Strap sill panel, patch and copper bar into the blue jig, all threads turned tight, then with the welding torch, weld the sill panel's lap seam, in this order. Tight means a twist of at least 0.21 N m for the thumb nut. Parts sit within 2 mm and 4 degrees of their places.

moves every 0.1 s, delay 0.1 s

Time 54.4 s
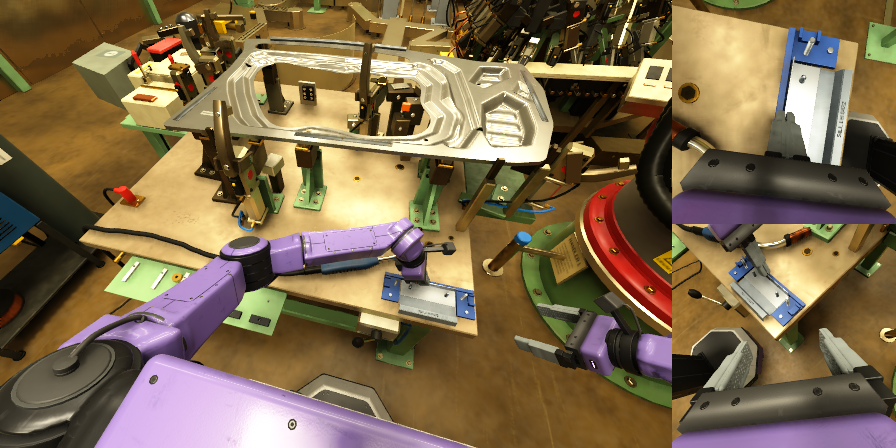C553 R604647292458576549576500565094e623574187 L562672328545589491475502403001e456614313 E514553

L500500500
hold
hold
L500500500500500500513
hold
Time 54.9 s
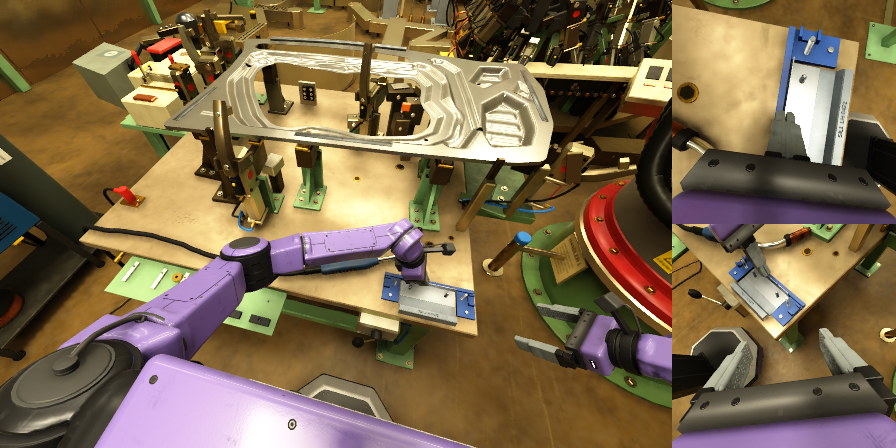C553 R604647292458576549576500565094e623574187 L562673328545589491475503403013e456614313 E514553

hold
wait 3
L496489501e494500501
L490479502
L474472505
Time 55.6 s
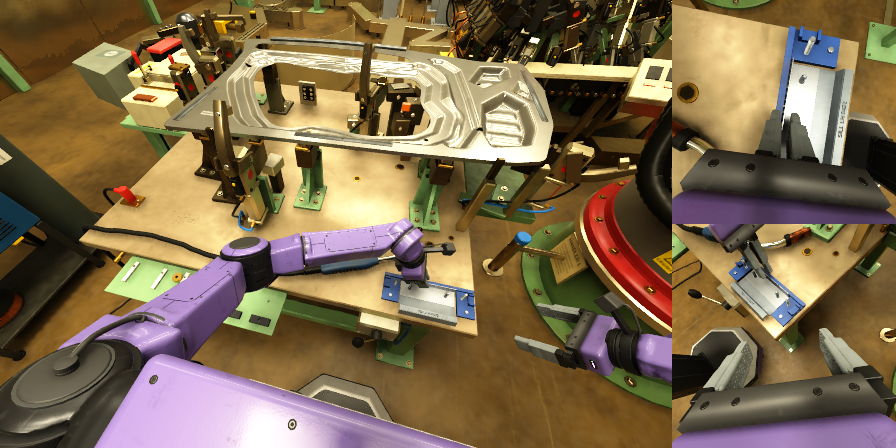C553 R604647292458576549576500565094e623574187 L561671329545589491475503403014e455614313 E514553

L458471507499500499503
L444477506
L437484503499500499500
L433491499499500498500
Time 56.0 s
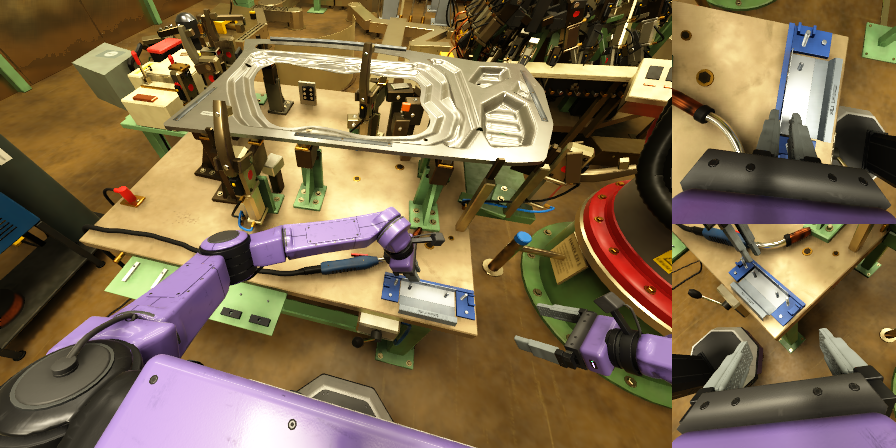C553 R604647292458576549576500565094e623574187 L551664330546588491475503403017e444612316 E514553

L430495496499500498504e430499489
L428498494498500498500e429498483
L426499493e430494478
L426500493498501498500e431489474
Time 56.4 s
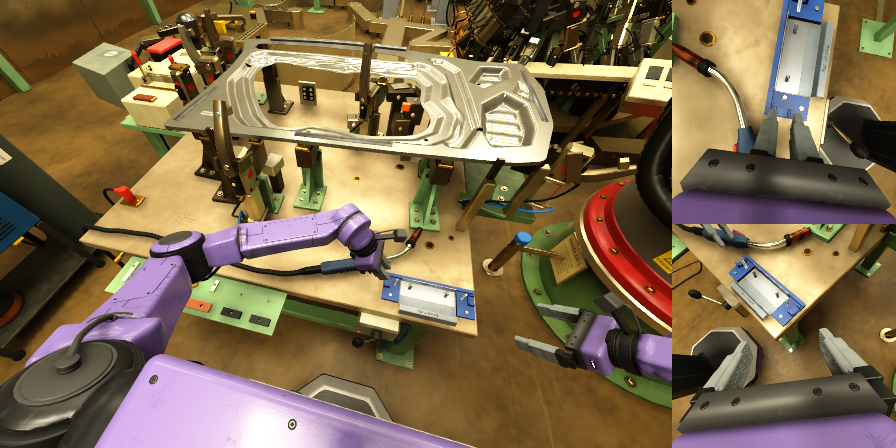C553 R604647292458576549576500565094e623574187 L527661330548587490476503403021e417611312 E514553

L426500493498501498504e433484471
L426500494e436480467
L426499494498500498500e439475464
L426499494e443470462
